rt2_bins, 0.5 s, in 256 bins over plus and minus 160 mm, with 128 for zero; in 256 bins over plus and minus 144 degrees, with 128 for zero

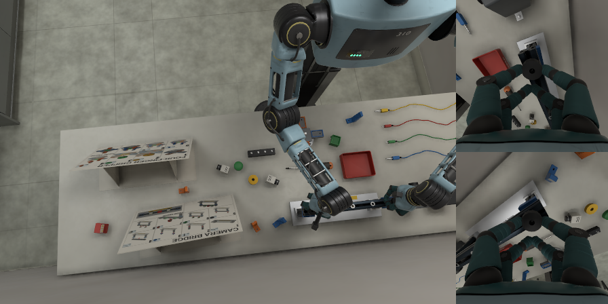R 525 -132 211, 0 0 -100, -52 -85 0, 25, tips 19 -20 130, 19 20 131, -19 5 131, -19 -5 131. L 528 151 211, -1 0 -100, 95 -32 -1, 24, tips 19 20 130, 19 -20 131, -19 -6 130, -19 5 130. Base. Camera 565 -458 1315, -23 3 -97, 9 100 1

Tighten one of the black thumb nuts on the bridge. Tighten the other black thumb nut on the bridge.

0 128 128 128 128 128 128 141 128 112 130 128 149 131 128 155 132 128 101 132 128 128 128 128 128 128 143 128 145 130 128 108 131 128 103 132 128 154 132 128 128 128
